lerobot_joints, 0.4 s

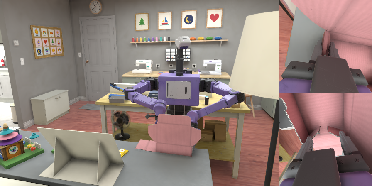R joints 85 25 89 81 -61 -104 -1, 551 -79 854, 0 0 -100, 100 1 0, 77. L joints 90 39 68 106 -121 -69 107, 586 119 817, 65 -3 -76, -1 -100 3, 22. Torso joints 691. Base. Camera 1759 117 1465, -94 -25 -25, -26 97 -2
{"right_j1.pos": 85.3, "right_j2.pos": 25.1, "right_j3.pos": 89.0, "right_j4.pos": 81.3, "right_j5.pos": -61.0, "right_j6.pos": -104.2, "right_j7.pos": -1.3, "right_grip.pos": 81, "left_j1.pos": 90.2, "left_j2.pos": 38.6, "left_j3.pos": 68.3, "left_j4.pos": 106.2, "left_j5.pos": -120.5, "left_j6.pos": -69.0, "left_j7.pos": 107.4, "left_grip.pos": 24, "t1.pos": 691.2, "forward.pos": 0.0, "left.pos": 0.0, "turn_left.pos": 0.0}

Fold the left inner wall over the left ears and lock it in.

{"right_j1.pos": 84.3, "right_j2.pos": 25.0, "right_j3.pos": 88.6, "right_j4.pos": 81.3, "right_j5.pos": -62.4, "right_j6.pos": -103.4, "right_j7.pos": -2.0, "right_grip.pos": 83, "left_j1.pos": 91.1, "left_j2.pos": 37.7, "left_j3.pos": 67.9, "left_j4.pos": 105.4, "left_j5.pos": -117.4, "left_j6.pos": -71.2, "left_j7.pos": 106.5, "left_grip.pos": 15, "t1.pos": 690.0, "forward.pos": 0.0, "left.pos": 0.0, "turn_left.pos": 0.0}
